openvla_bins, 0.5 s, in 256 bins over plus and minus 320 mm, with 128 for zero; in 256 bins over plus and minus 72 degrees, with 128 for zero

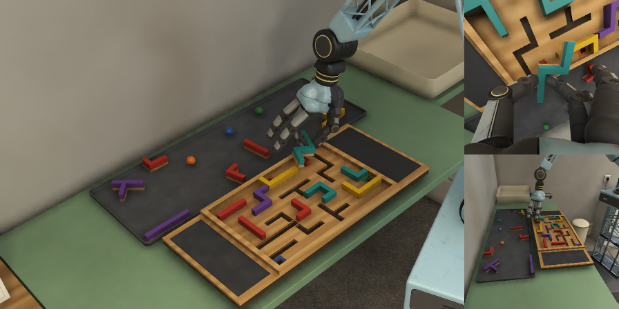R 205 -38 1871, -16 83 53, -96 1 -29, 9, tips 0 -17 176, 30 101 173, 0 15 178, -30 100 173. Base. Camera 1231, -7 -79 -61

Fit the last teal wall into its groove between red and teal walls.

143 130 125 124 94 104 0 128 128 128 128 128 128 128 128 128 128 128 128 128 128 128
